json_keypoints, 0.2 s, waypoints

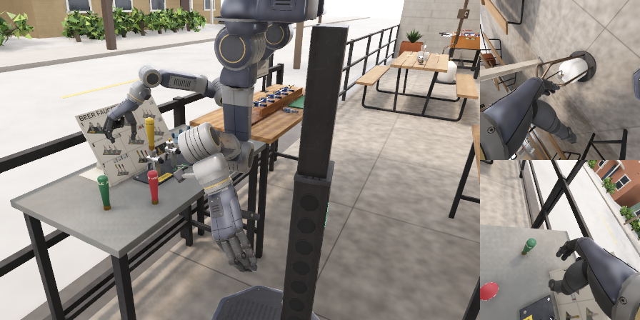R 550 78 231, 0 -1 -100, 80 61 -1, 52, tips 15 13 125, 24 80 126, 6 81 125, -10 41 65, -22 39 59. L -28 463 213, -58 -43 -69, 5 -87 49, 96, tips 15 12 123, 21 -106 124, 4 -106 125, -13 -107 122, -28 -104 102. Base. Camera -182 1053 682, 27 -87 -42, -95 -30 3
{"right": {"points": [550.6, 79.4, 350.6, 521.7, 56.6, 230.8, 579.2, 100.4, 230.4], "thumb": [14.9, 13.2, 124.6], "index": [24.1, 80.3, 125.7], "middle": [6.5, 80.6, 125.3], "ring": [-9.9, 40.6, 65.4], "little": [-21.8, 39.4, 59.3]}, "left": {"points": [41.7, 514.2, 295.8, -25.6, 412.7, 241.7, -31.3, 513.4, 184.3], "thumb": [15.0, 12.0, 123.1], "index": [21.1, -105.7, 124.2], "middle": [4.0, -106.2, 125.3], "ring": [-12.5, -106.9, 121.5], "little": [-28.1, -104.4, 102.2]}, "base": [0.0, 0.0, 0.000]}

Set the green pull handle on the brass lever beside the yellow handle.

{"right": {"points": [552.4, 121.3, 321.2, 523.8, 100.2, 201.1, 581.6, 142.4, 201.2], "thumb": [15.0, 13.7, 124.5], "index": [24.1, 80.4, 125.7], "ring": [-9.9, 40.6, 65.0], "little": [-21.5, 39.0, 58.5]}, "left": {"points": [41.7, 513.2, 296.3, -25.7, 411.7, 242.1, -31.3, 512.4, 184.7]}, "base": [0.2, 0.0, 0.000]}
